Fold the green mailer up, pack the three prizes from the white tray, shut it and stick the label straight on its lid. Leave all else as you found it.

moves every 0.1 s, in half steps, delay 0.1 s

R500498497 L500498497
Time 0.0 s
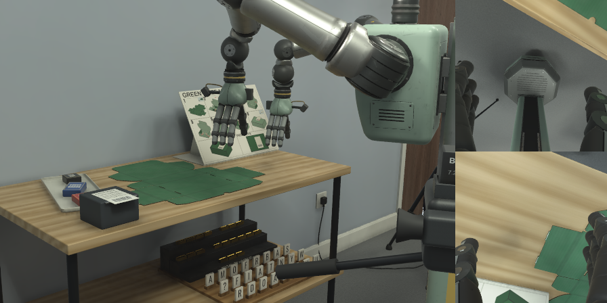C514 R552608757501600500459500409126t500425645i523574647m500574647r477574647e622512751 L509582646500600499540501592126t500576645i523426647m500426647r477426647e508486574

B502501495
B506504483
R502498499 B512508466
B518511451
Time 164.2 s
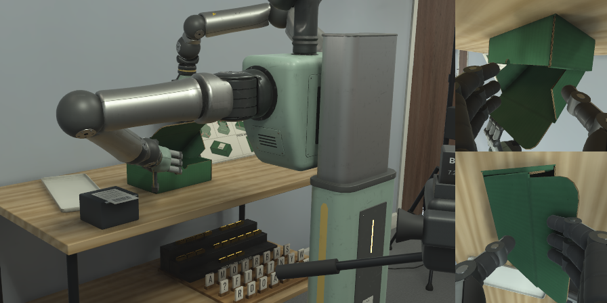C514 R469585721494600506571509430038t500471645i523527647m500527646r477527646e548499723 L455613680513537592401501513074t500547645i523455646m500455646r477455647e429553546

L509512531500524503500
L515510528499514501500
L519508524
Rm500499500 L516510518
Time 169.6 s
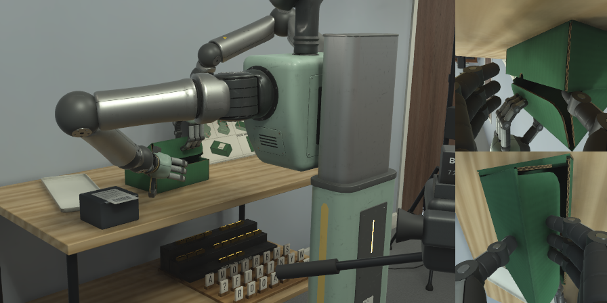C514 R468604720472592526566538435034t500475644i523526647m500527646r477527646e549505729 L459619689526536589404498529075t500547645i523455646m500455646r477455647e424555559

L493488490497494497500
L490482485
R502508504 L487478479500494497500
R506512503504502501500 L485476466501492499500t500501500
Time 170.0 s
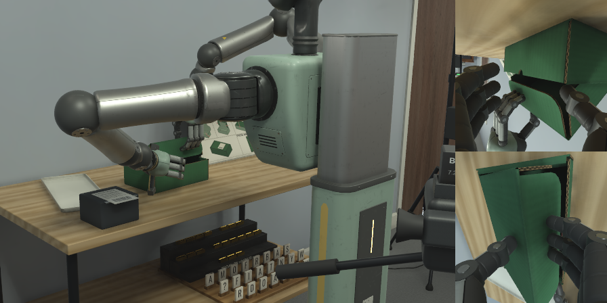C514 R468604720472592526566538435035t500474644i523526647m500527646r477527646e549505729 L457617686524538590403500526072t500545645i523455646m500455646r477455647e425554556

R507514498507500507500 L485476455500488500500t500502500
R508516497510500510500 L488474452500484500500
R508514497510500510500 L492478459500484500500t500502500
R506510500506500506500 L498488476500490500500
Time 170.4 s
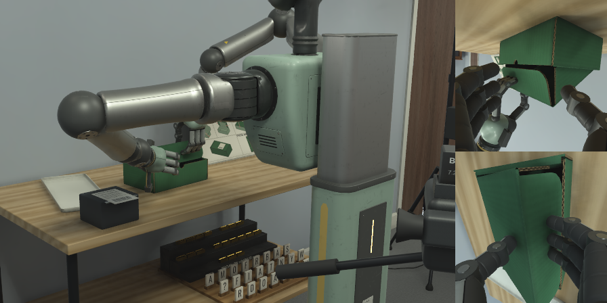C514 R469607720468589531564545437036t500473645i523526647m500527647r477528646e548506729 L453612677515537592401500516074t500546645i523455646m500455646r477455647e431553544

Rt500505499i500496499m500496500r500497500 L501496493500496500500
hold
hold
L496504516500504500500
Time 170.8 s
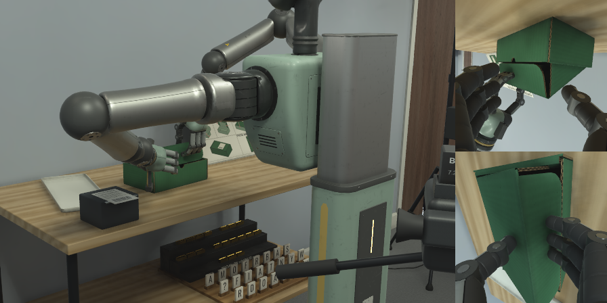C514 R469608720467588533563547438036t500473645i523526646m500527647r477527647e548507729 L453611675512537592401500513074t500547645i523455646m500455646r477455647e433553540

L491508533500510500500
L484514548499514501500e467494563
L484516554499516501500e466490570
L495514548500512500500
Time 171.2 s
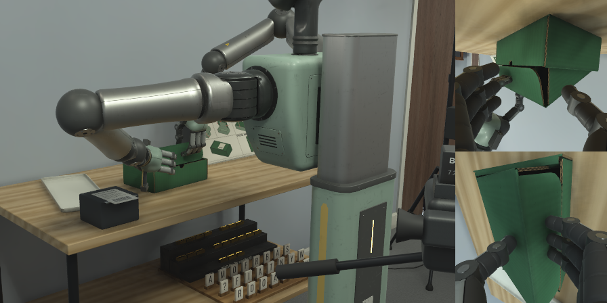C514 R469608720467588533563547438035t500473645i523525646m500526647r477527647e548507729 L450613683519538591402500521074t500547645i523455646m500455646r477455647e429552547

L507514539500506500500
L515514528
L513514521
L512516511
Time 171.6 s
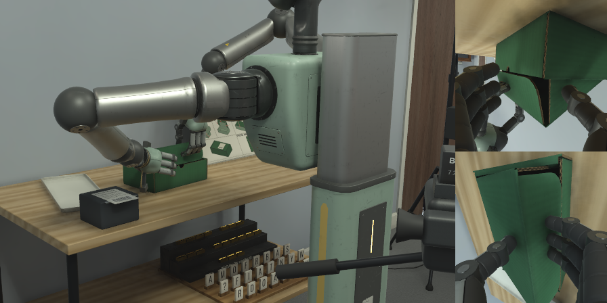C514 R469608720467588533563547438035t500473645i523525646m500526647r477527647e548506729 L452617691523538590403500525074t500547645i523455646m500455646r477455647e424552558

Ri500499500m500497499r500497499 L506518503
L503520500
L501526499
L501532499
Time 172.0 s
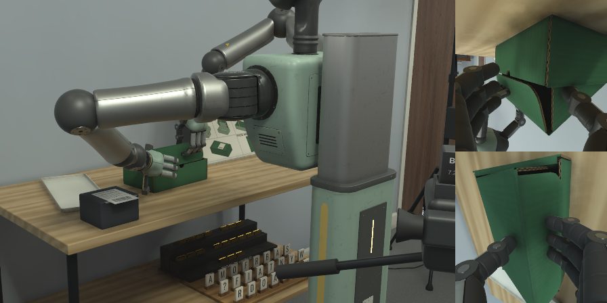C514 R469607720467588533563547438035t500474645i523525646m500526647r477527646e548506729 L452618692522536591403498525075t500547645i523455646m500455646r477455647e424554561

L501534499
L501534496
hold
Lt500500501
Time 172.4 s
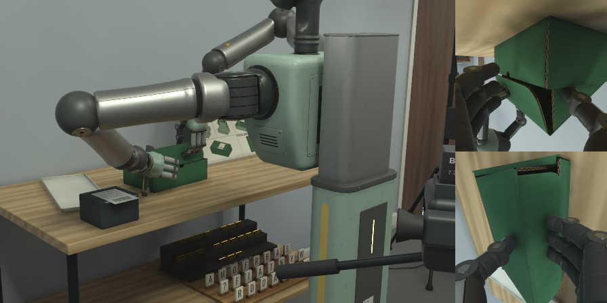C514 R469608720467588533563547438034t500474645i523525646m500526647r477526646e548507729 L452619692521534591403495524075t500547644i523455646m500455646r477455647e424555562

hold
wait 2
R496502504
R494502506
R494500506
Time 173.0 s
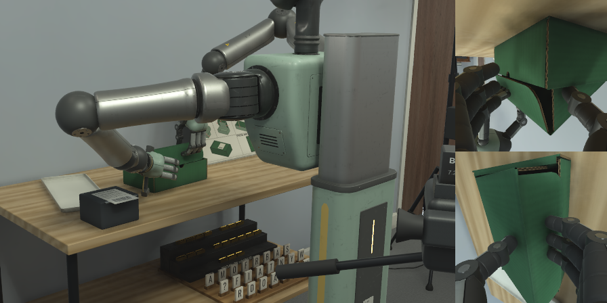C514 R469608720467588533563547438034t500474645i523525646m500526647r477527646e548507729 L452619692521534591403494524075t500547645i523455646m500455646r477455647e424555562

R494500506i500498500m500496499r500497500 Lt500500501
R494500506
hold
R497502506 Lt500499501
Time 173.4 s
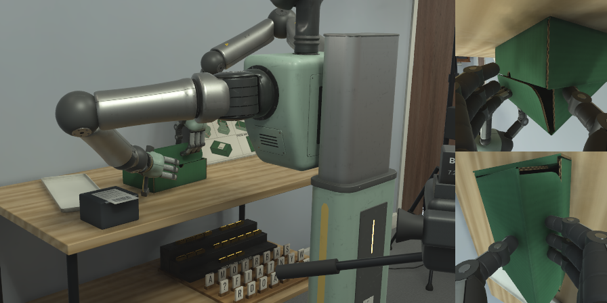C514 R468608721467589533563547438033t500475644i523525647m500526646r477527647e547507729 L452619693521534591403494525076t500548645i523455646m500455646r477455647e424555562

hold
Ri500497499r500496499
Lt500498501
R496500504
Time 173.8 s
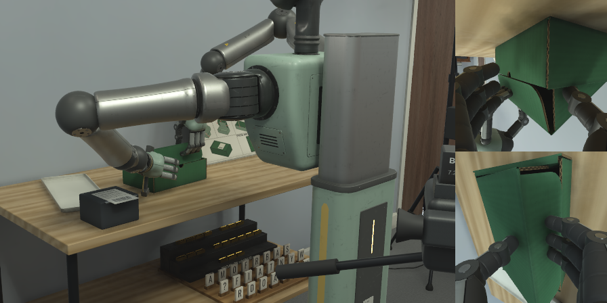C514 R468608721467588533563547438032t500476644i523525647m500526646r477527647e548507729 L452619692521534591403494525076t500548645i523455646m500455646r477455647e424555562

R494500506
R493498507 Lt500498500
R493498507
R492496509
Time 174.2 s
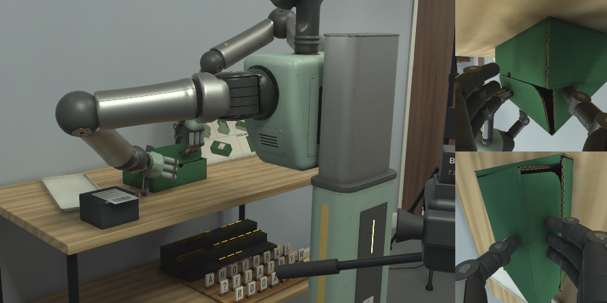C514 R468607721467589533563547438031t500477644i523524646m500525646r477527647e547507729 L452619693521534592403494524075t500548645i523455646m500455646r477455647e424555562

R492496509
R492498509
R493498507
Rm500496499r500495499
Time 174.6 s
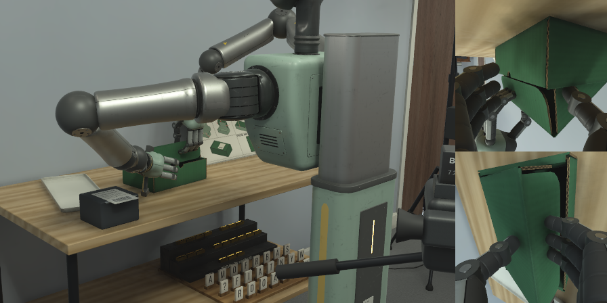C514 R467606722467589533563547438030t500477644i523524646m500525646r477526646e547507729 L452619693521534591403494525075t500548645i523455646m500455646r477455647e424555562

Ri500498500 Lt500497500
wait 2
R499506501502502504500
R501510501504502507500 Lt500497501
R503514500507500510500
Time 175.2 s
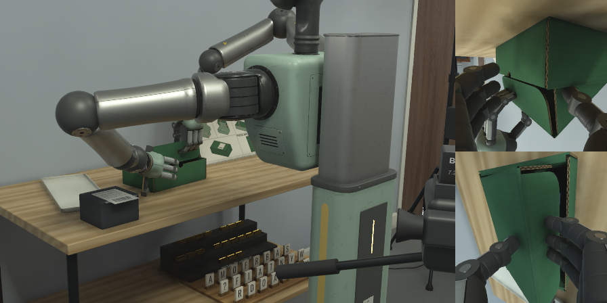C514 R467607722466588533563547438030t500477644i523524646m500525646r477526646e547507729 L452619693521534591403494525075t500548645i523455646m500455646r477455647e424555562

R503516500510500510500
R503516500509500508500
R500514500504500507500e493502496
R499508501503500506500
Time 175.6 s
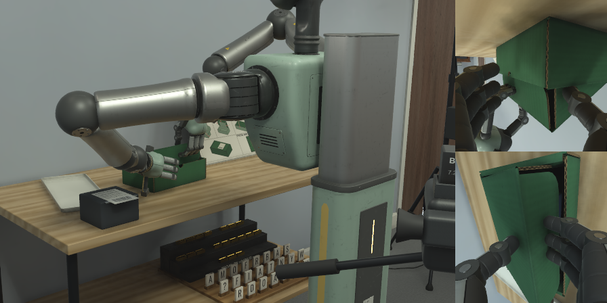C514 R467609722461584538560555441030t500477644i523523646m500524646r477525646e546508729 L452619693521534591403494525075t500548645i523455646m500455646r477455647e424555562

R499504501 Lt500496500
hold
hold
R500504500494498494500t500501500m500499500r500498500 L504524493
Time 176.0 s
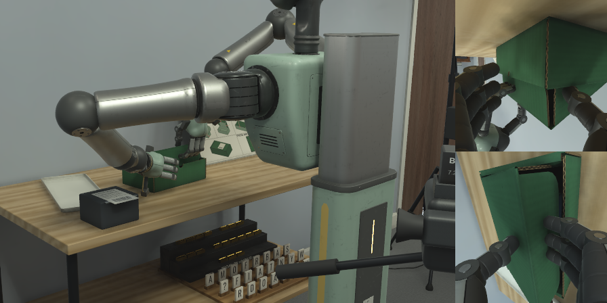C514 R467610721459582539559557442030t500477644i523523646m500524646r477525646e546508728 L452619693521534591403494525075t500548645i523455646m500455646r477455647e424555562

R506506497491496489500t500501500i500500501m500500501r500500501 L504518493
R508506494487494485500t500499500i500501500m500501500r500501500 L503508491t500496501
R511508491483494481500 L501498490
R513512490478496476500i500501499m500501499r500501499 L495488485
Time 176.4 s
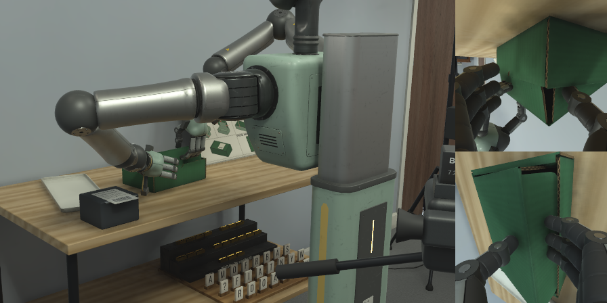C514 R468611721464587533564549441032t500475644i523524647m500525647r477526647e547508729 L452618692522536591403496525075t500547645i523455646m500455646r477455647e424555561

R513514490478498476500t500499500i500502500m500502500r500502500 L490480476497498494500
R508516491481500479500t500497500i500505500m500505500r500505500 L491470461500492497500t500500499
R507518493484500482500t500497499m500503500r500504500 L499470449500488497500t500502499
R507518496488500486500t500497499r500502500 L506474448499484499500t500503499
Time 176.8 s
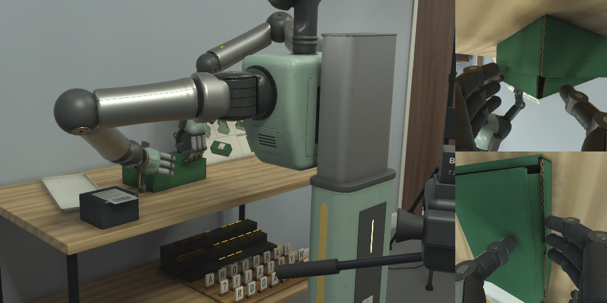C514 R470614719479596519571529436037t500472644i523526646m500527646r477528646e547511731 L450615687521537591403499522072t500544646i523455646m500455646r477455647e426553554

R506518500494500492500 L512482453500484500500
R504516501496500496500 L511490474500490500500
R504514501497500497500 L505498491
R504512501497500497500t500501500
